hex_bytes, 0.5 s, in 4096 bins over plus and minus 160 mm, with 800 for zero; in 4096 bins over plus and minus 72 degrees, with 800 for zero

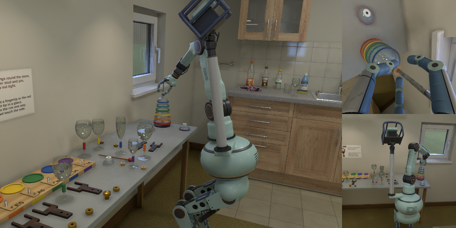R -46 364 2057, -53 83 17, -34 -40 85, 38, tips 0 -10 146, 25 14 147, -37 22 146. Base. Camera 611, 1 24 97, 100 -4 0

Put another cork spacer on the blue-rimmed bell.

800800800800800800C3580082F800800800800800800800800800800
